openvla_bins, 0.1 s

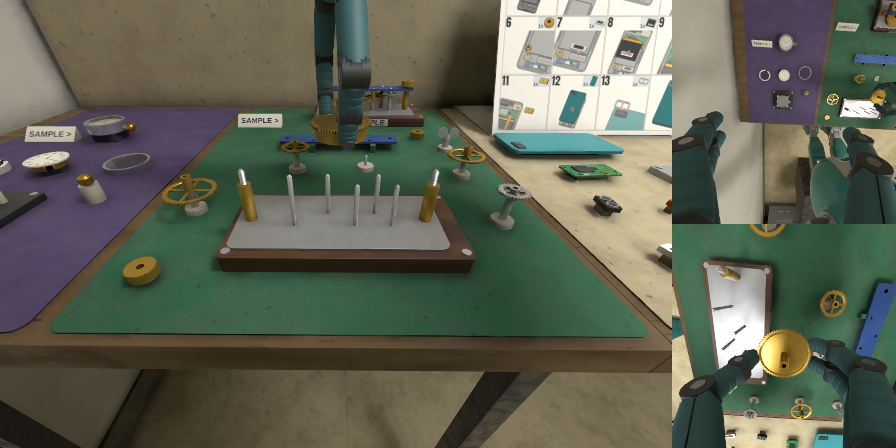R 6 -103 268, 0 80 60, -13 -60 79, 51, tips 0 -35 146, 12 34 147, -12 33 147. L -371 -374 79, 0 80 60, 100 0 0, 126, tips 0 75 145, 12 -74 147, -12 -74 147. Base. Head 0 37. Camera 167, 0 -80 -60

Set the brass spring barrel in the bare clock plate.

120 136 115 128 145 142 74 128 128 128 128 128 128 128 128 128 128 128 128 128 128 128 255 128 128 128 128 128 128 128 128 128 128 128 128 128 128
